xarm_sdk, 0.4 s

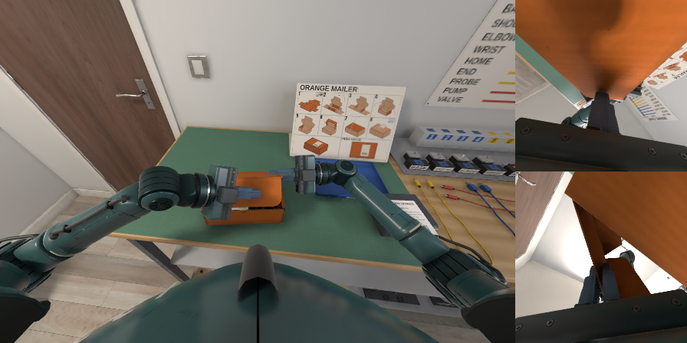R 459 -42 991, -4 100 -2, -65 -4 -76, 7. L 374 8 1015, 36 -77 -53, 69 -16 71, 0. Base. Head 0 45. Camera 110 0 1355, 71 0 -71, 0 -100 0
right.set_servo_cartesian([458.7, -41.9, 990.6, -91.5, 40.8, 1.1])
right.set_gripper_position(52)
left.set_servo_cartesian([374.1, 7.7, 1014.6, 126.7, 28.2, 44.3])
left.set_gripper_position(0)
base.move(0.0, 0.0, 0.0)
head.move(0.1, 45.0)

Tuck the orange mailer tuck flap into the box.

right.set_servo_cartesian([459.8, -42.0, 992.6, -90.4, 40.4, 1.7])
right.set_gripper_position(1)
left.set_servo_cartesian([398.2, 9.7, 982.3, 116.3, 8.4, 34.7])
left.set_gripper_position(2)
